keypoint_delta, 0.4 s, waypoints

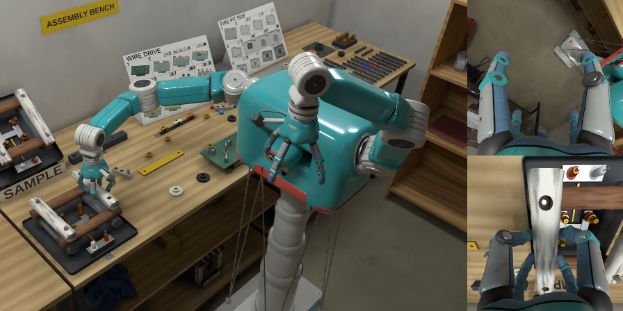R -372 1106 1196, 0 100 1, -100 0 -3, 48, tips 0 -30 122, 31 0 122, 0 31 122, -30 0 122. L 170 664 832, 0 100 0, -73 0 68, 126, tips 0 73 123, 73 0 123, 0 -73 123, -73 0 123. Base. Camera 1240, 4 62 79, 100 -6 0

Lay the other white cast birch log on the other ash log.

R500503501486500499515500500t500522491i470500486m501469486r529500487 L500500500 B500500500
